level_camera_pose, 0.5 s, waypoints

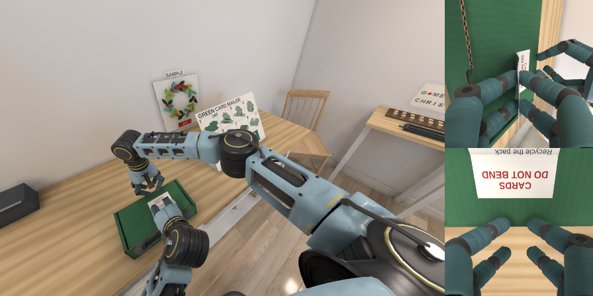R -274 481 340, -6 100 7, -76 0 -65, 18, tips 19 -17 131, 19 17 131, -19 17 131, -19 -17 131. L -190 461 238, -55 56 62, -37 -83 42, 0, tips 19 5 130, 19 -5 130, -19 -5 130, -19 5 130. Base. Camera 1372, 0 64 77, 100 0 0
R432620335494600507424500435018t500500500i500500500m500500500r500500500 L453615310445556562463417542000t500500500i500500500m500500500r500500500 B500500500

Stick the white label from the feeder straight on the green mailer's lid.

R433620334493599508424500435019t499500500i500500501 Lt500482490i500527482m500527481r500474483
